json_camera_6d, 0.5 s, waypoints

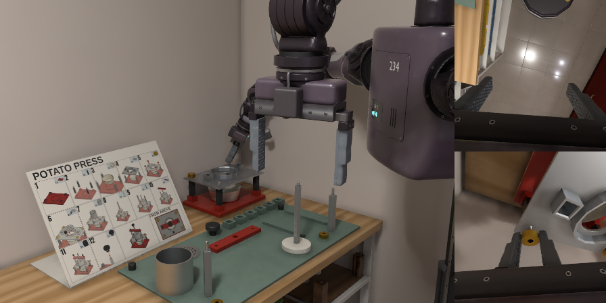R 11 24 1766, -42 85 33, -22 26 -94, 26. L 96 23 650, 1 97 26, 84 13 -53, 110. Base. Camera 615, -1 -97 -26
{"right": {"position": [0.011, 0.024, 1.766], "rotation": [0.881, 0.467, -0.083, -0.224, 0.256, -0.940], "gripper": 0.026}, "left": {"position": [0.096, 0.023, 0.650], "rotation": [0.545, -0.222, 0.808, 0.838, 0.134, -0.528], "gripper": 0.110}, "base": [0.000, 0.000, 0.000]}

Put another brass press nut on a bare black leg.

{"right": {"position": [0.012, 0.032, 1.768], "rotation": [0.881, 0.467, -0.083, -0.224, 0.256, -0.940], "gripper": 0.000}, "left": {"position": [0.096, 0.022, 0.650], "rotation": [0.545, -0.223, 0.808, 0.838, 0.135, -0.528], "gripper": 0.110}, "base": [0.000, 0.000, 0.000]}
